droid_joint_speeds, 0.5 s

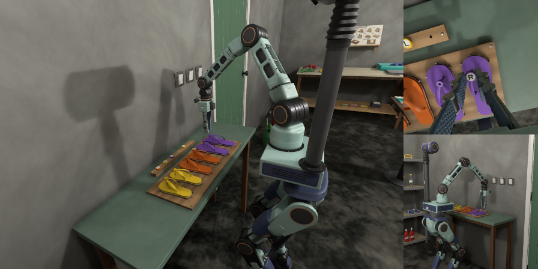R joints 35 34 21 103 -16 47 -6, 493 -159 91, -1 1 -100, 0 -100 -1, 21. Torso joints 346. Base. Camera -40 858 612, 44 -78 -44, -88 -47 -6

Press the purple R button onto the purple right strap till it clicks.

[0.01, -0.03, -0.01, 0.09, -0.01, -0.08, 0.00, 1.00, 0.000, 0.000, 0.000, 0.000]
